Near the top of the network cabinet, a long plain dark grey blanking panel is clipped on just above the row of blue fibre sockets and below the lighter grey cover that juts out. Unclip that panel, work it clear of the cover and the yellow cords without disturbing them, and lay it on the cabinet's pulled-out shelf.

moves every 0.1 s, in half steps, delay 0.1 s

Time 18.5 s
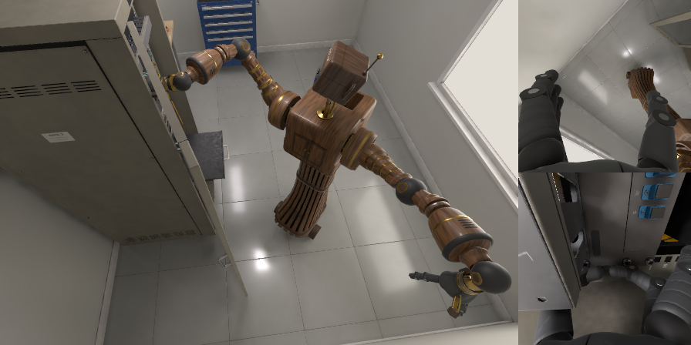C558 R360681457402503480502600506007t500489628i523603629m500514630r477602629e474684533 L640733276500600500422500562126t500576645i523426647m500426647r477426647e632709355

Rt500517487i500494505m500471478r500494505
Ri500494505r500494505
Rt500517487i500494505r500494505
R494504502i500494505r500493505
Ri500493505r500493504
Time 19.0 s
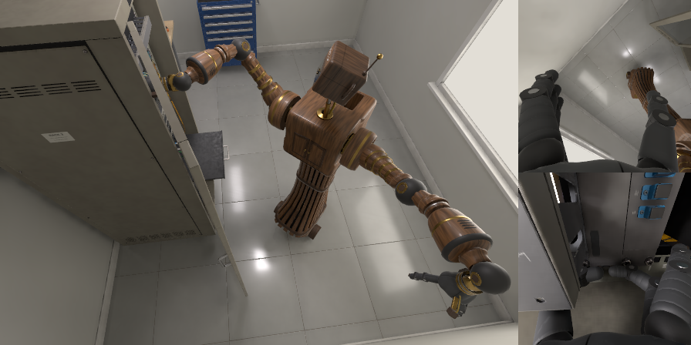C558 R360681457402503480502600506006t500489628i523595636m500513630r477594636e474684533 L640733276500600500422500562126t500576645i523426647m500426647r477426647e632709355

R494502506i500496503r500493504
R493502504r500493504
hold
Ri500499501r500493504
R497500503
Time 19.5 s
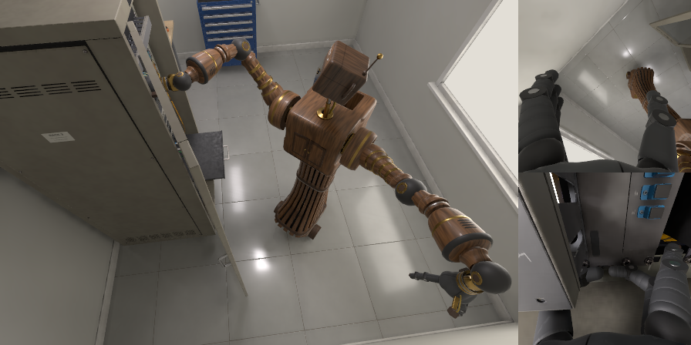C558 R360681457402504479503600506006t500489628i523590640m500513630r477589639e474684533 L640733276500600500422500562126t500576645i523426647m500426647r477426647e632709355

hold
R499498504t500518486m500471477r500493504
R504496505
R504496505
R506496505
